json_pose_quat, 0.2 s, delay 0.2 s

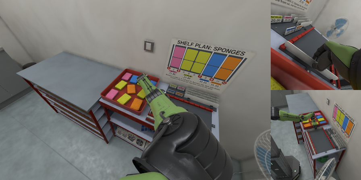R 337 -586 42, -15 2 -99, -95 -27 14, 12, tips 15 34 124, 24 60 125, 6 60 126, -10 42 60. Base. Head -49 46. Camera 103 -61 723, 46 -52 -72, -75 -66 0
{"arm": {"position": [0.337, -0.586, 0.042], "rotation": [0.037, 0.795, -0.602, -0.066], "gripper": 0.012, "thumb": [0.015, 0.034, 0.124], "index": [0.024, 0.060, 0.125], "middle": [0.006, 0.060, 0.126], "ring": [-0.010, 0.042, 0.060]}, "base": [0.000, 0.000, 0.000], "head": [-0.851, 0.798]}

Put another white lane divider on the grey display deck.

{"arm": {"position": [0.338, -0.586, 0.056], "rotation": [0.040, 0.795, -0.601, -0.073], "ring": [-0.010, 0.040, 0.065]}, "head": [-0.850, 0.798]}
